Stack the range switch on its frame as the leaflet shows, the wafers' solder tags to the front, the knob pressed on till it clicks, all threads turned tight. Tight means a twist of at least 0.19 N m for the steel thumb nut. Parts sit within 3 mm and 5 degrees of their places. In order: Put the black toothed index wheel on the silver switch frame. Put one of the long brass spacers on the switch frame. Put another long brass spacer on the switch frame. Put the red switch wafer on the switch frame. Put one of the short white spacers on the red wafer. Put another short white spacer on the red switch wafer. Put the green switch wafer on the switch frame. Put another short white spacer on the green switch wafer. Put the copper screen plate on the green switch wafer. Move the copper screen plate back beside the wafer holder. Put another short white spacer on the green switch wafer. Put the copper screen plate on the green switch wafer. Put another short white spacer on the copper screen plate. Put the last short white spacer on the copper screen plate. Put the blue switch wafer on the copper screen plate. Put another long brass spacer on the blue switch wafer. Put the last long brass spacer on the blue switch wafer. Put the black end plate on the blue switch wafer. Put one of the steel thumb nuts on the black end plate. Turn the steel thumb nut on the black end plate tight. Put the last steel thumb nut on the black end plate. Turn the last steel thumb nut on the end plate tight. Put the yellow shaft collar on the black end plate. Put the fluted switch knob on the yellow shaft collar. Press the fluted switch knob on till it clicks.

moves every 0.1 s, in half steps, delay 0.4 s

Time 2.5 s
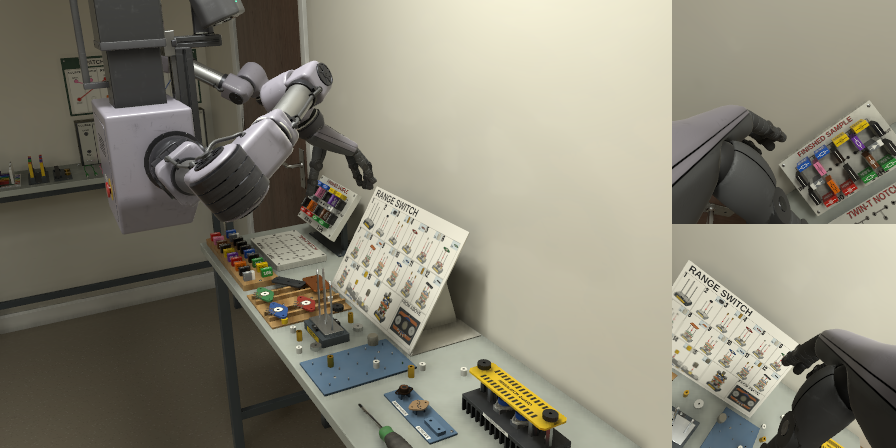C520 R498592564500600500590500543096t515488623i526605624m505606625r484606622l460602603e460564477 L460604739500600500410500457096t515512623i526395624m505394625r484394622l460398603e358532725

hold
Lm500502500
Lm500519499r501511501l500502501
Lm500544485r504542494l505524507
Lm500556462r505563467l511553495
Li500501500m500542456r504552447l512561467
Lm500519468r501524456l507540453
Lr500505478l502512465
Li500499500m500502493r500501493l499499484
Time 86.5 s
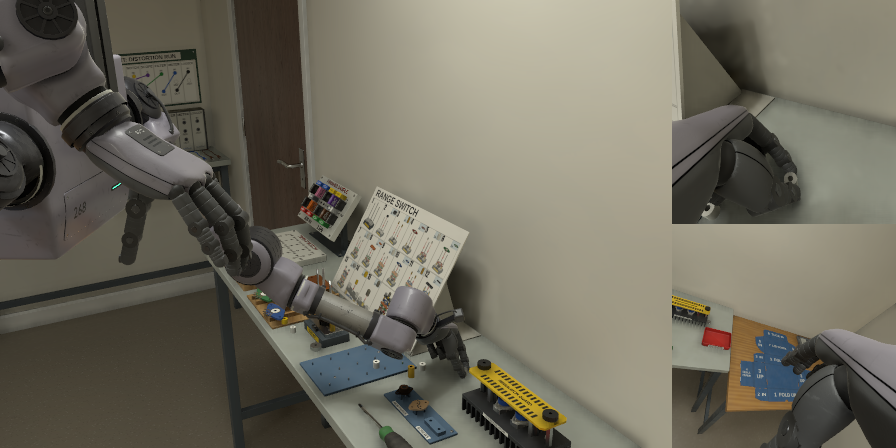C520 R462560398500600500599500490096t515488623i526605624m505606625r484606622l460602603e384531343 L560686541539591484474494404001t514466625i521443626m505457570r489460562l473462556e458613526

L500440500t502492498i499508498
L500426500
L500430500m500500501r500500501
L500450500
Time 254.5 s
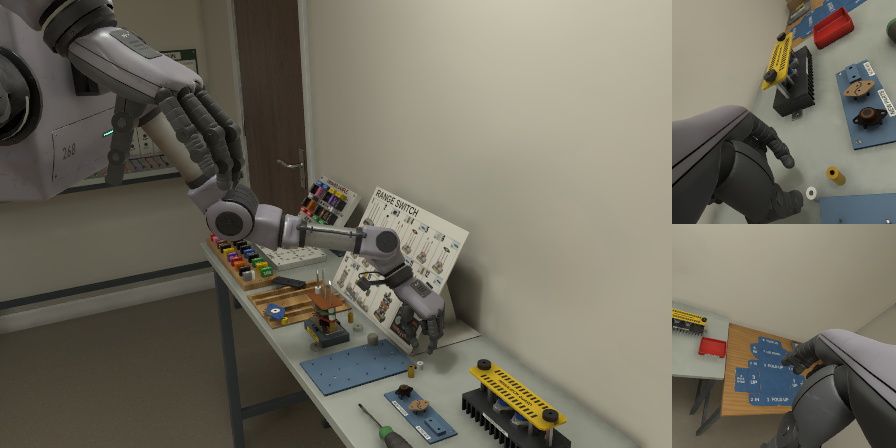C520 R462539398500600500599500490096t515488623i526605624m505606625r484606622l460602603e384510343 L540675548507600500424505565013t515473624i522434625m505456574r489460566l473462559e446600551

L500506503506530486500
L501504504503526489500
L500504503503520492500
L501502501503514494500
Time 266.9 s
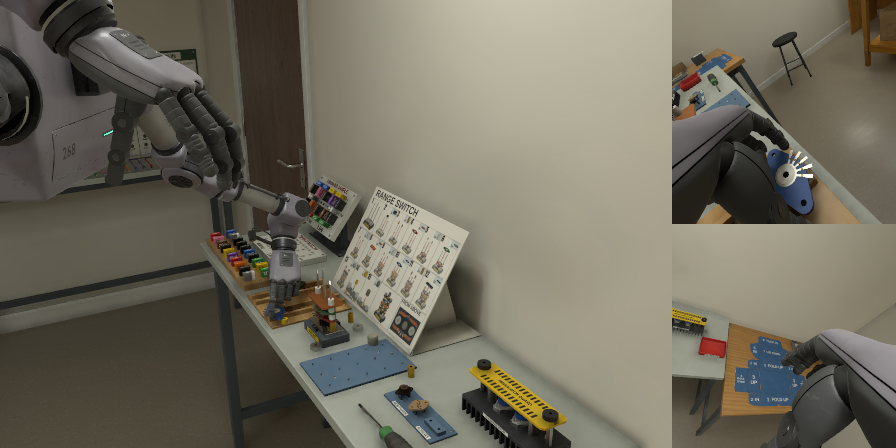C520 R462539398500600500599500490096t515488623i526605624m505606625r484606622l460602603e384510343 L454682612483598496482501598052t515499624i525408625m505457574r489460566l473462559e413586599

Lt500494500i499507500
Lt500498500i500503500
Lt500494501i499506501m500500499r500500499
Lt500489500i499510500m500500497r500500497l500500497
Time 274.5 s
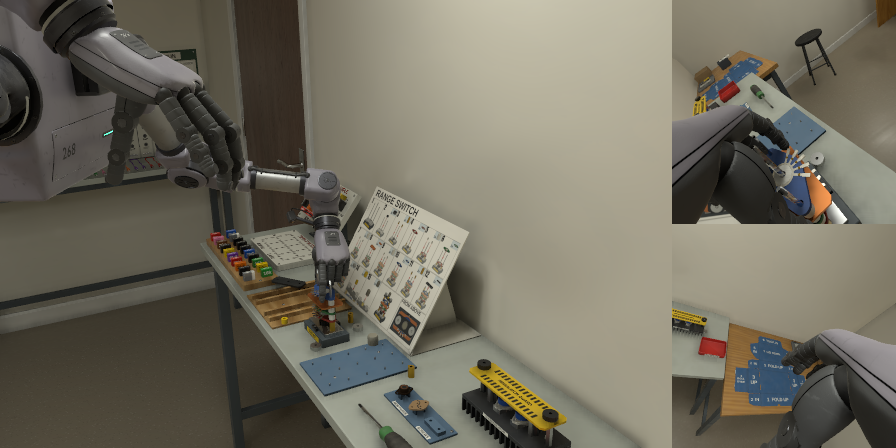C520 R462539398500600500599500490096t515488623i526605624m505606625r484606622l460602603e384510343 L486661589490599495477503597052t515499624i525408625m505456569r489459561l473462555e416586599

L514436503m500500503r500501502l500500502
L514444506m500500504r500501504l500501503
L517460506500496500500t500497500i500504500m500500505r500501505l500501503
L532478514500488497500t500494500i499507500r500500503
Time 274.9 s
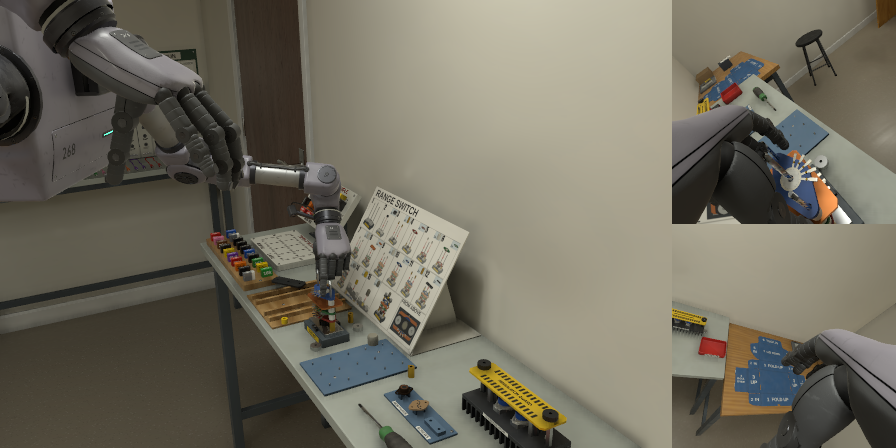C520 R462539398500600500599500490096t515488623i526605624m505606625r484606622l460602603e384510343 L487656589490599495477503597052t515499624i525408625m505456569r489459561l473462555e415584601

L547496524502478496500t500491500i499510500
L554520531503470494500t500489500i499511500l500500501
L551544534503466494500t500488500i499511500
L540570534503464492500t500489500i499511500
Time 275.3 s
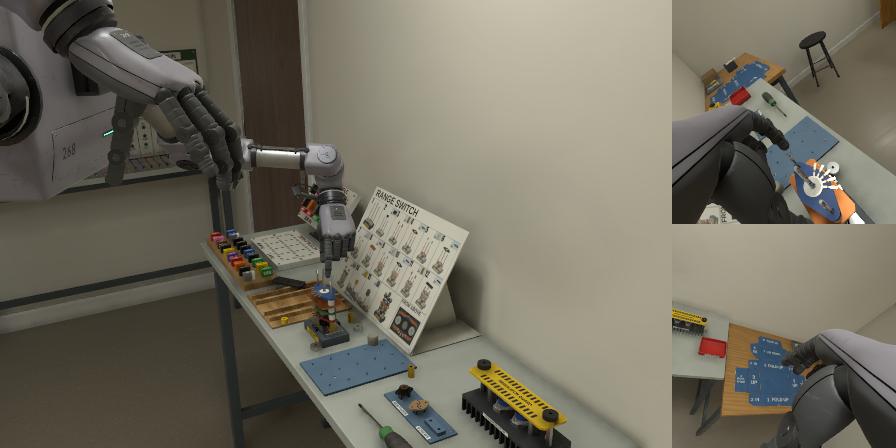C520 R462539398500600500599500490096t515488623i526605624m505606625r484606622l460602603e384510343 L491645590490599495475502597050t515498624i524409625m505457573r489460566l473463559e416577606

L527590535505462490500t500491500i499511500
L510598529504464493500t500493500i499510500
L503596527504466493500t500493500i500504500
L499580520504472493500t500498500i500503500
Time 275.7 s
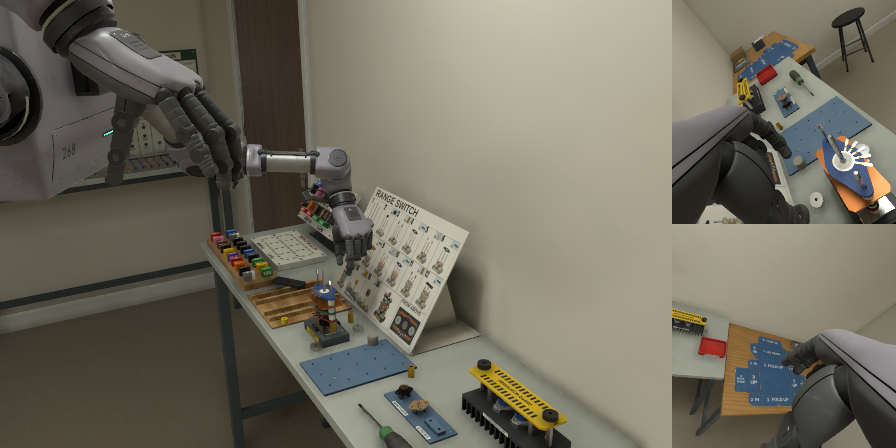C520 R462539398500600500599500490096t515488623i526605624m505606625r484606622l460602603e384510343 L501649596494600495458502591033t515487624i523421625m505457574r489460566l473463560e421581602

L497554514504482496500t500497500
L498528507t500501500i500501500
L500510503501496499500t500499500i500501500m500500499r500500499l500500499
Lt500498500m500500501r500500501l500499500
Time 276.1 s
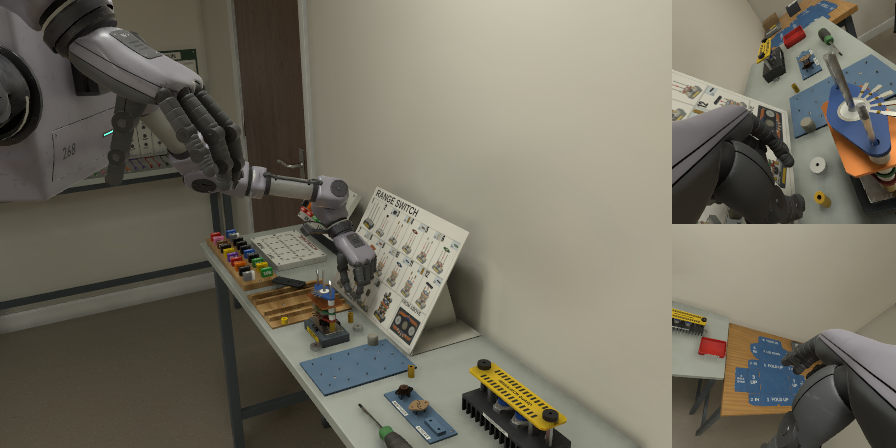C520 R462539398500600500599500490096t515488623i526605624m505606625r484606622l460602603e384510343 L505671603501600496433504574016t515476624i522433625m505457574r489460566l473463560e425587594

Lt500499500m500500499r500500499
L500502500m500500501r500500501l500500501
L496512498t500498500i500502500m500500499r500500499l500501500
L494524497t500495499i500505499m500500498r500500498l500500498
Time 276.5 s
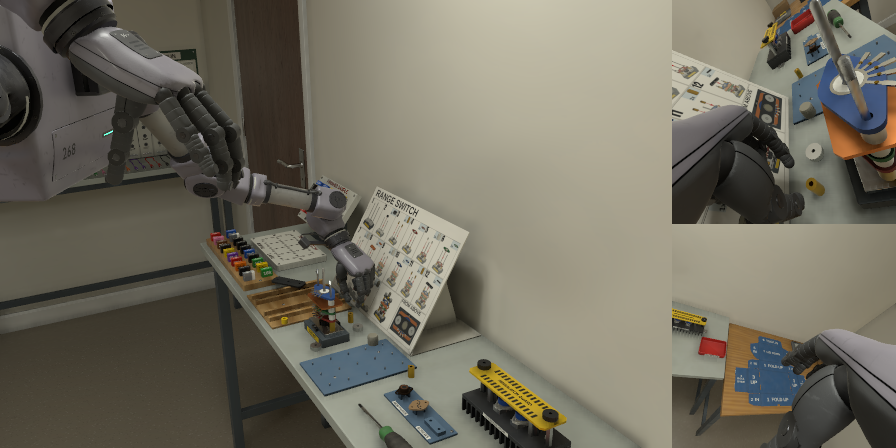C520 R462539398500600500599500490096t515488623i526605624m505606625r484606622l460602603e384510343 L505676604503600497429504570015t515475624i522434625m505457574r489460566l473463559e426589592

L492530494t500499500i500499500m500500501r500500501l500500499
L493530496m500500501r500500501
L493528496l500500501
L496522496
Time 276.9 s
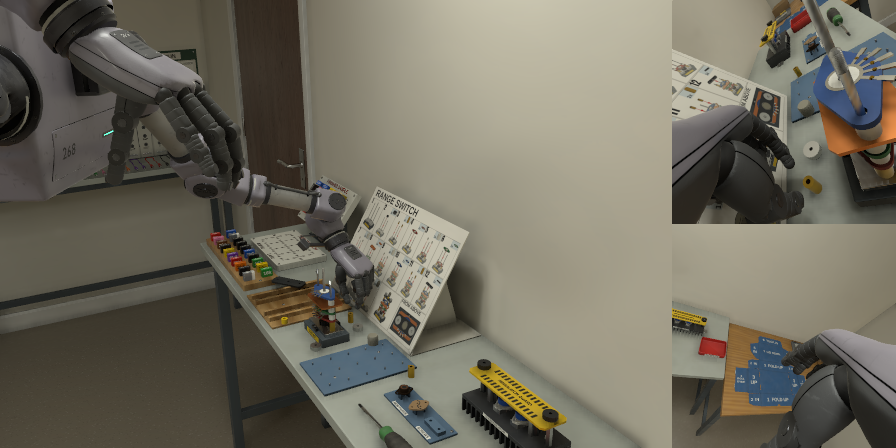C520 R462539398500600500599500490096t515488623i526605624m505606625r484606622l460602603e384510343 L504678604503600497429504570013t515474624i522435625m505457574r489460566l473463560e426590591

L497510497
hold
hold
Lt500498500i500501500
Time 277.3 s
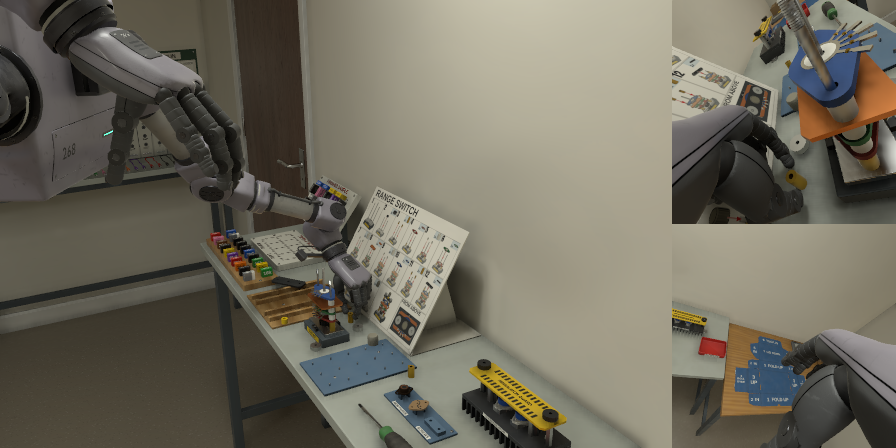C520 R462539398500600500599500490096t515488623i526605624m505606625r484606622l460602603e384510343 L503684603503600497429504570013t515473624i522434625m505457574r489460566l473462559e430591588

Lt500495500i500504500
hold
Lt500495500i500504500
Lt500496500i500504500
Lt500496500i500504500
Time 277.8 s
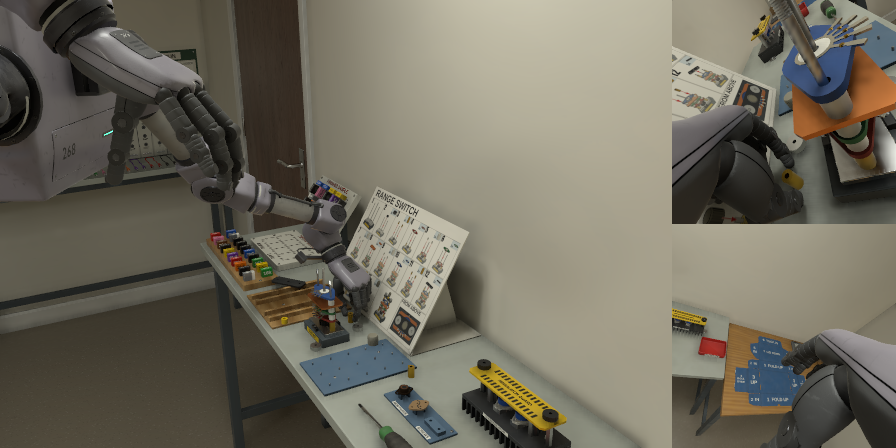C520 R462539398500600500599500490096t515488623i526605624m505606625r484606622l460602603e384510343 L503685603503600497429504570012t515472624i522434625m505457574r489460566l473462559e431591587

Lt500496500i500504500
Lt500500499i500501500
Lt500496498i499504498m500500499r500500499l500500499
Lt501495498i500505498m500500497r500500497l500500497
